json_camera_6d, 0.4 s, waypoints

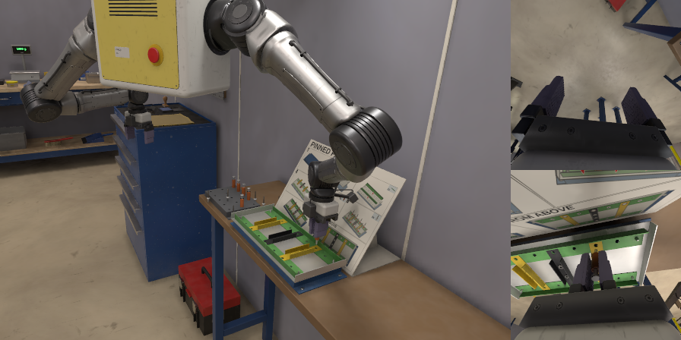R 179 174 1068, -3 94 35, 48 32 -82, 12. L -458 -128 1477, -3 94 35, 85 21 -48, 94. Base. Camera 625, 3 -94 -35
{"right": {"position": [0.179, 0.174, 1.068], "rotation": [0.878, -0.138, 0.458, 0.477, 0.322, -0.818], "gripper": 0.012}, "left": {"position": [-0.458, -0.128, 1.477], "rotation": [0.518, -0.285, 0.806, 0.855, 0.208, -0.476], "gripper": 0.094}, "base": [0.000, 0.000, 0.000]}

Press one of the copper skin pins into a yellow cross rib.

{"right": {"position": [0.178, 0.187, 1.073], "rotation": [0.878, -0.139, 0.458, 0.477, 0.322, -0.818], "gripper": 0.000}, "left": {"position": [-0.458, -0.128, 1.476], "rotation": [0.518, -0.285, 0.806, 0.855, 0.208, -0.476], "gripper": 0.094}, "base": [0.000, 0.000, 0.000]}
